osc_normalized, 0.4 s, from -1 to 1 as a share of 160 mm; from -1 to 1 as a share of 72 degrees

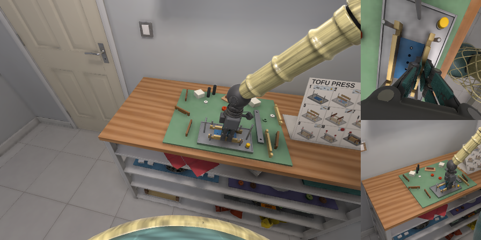R 629 -187 58, 0 0 -100, -98 17 0, 8. Base. Camera 132 3 641, 71 3 -70, 5 -100 0

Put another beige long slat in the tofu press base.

[0.005, 0.005, -0.035, 0.000, 0.000, 0.000, 1.00, 0.000, 0.000, 0.000]
